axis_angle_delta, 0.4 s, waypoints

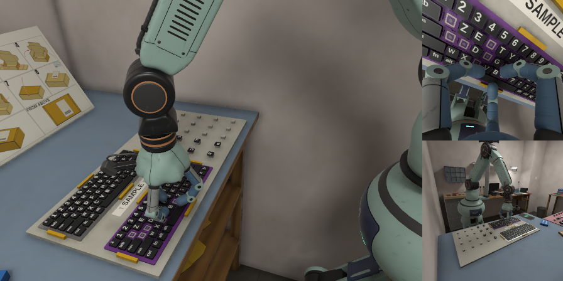R 415 135 23, 0 -6 -100, 3 -100 6, 26, tips 0 -21 133, 18 10 133, -18 10 133. Base. Camera 180 513 435, 31 -80 -52, -94 -35 -2

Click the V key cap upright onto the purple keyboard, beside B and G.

position: 0.1 -1.2 -1.3; rotation: -0.99 -0.05 -0.09 5.5; gripper: 2.7; thumb: 0.0 0.0 0.0; index: 0.0 0.0 0.0; middle: 0.0 0.0 0.0
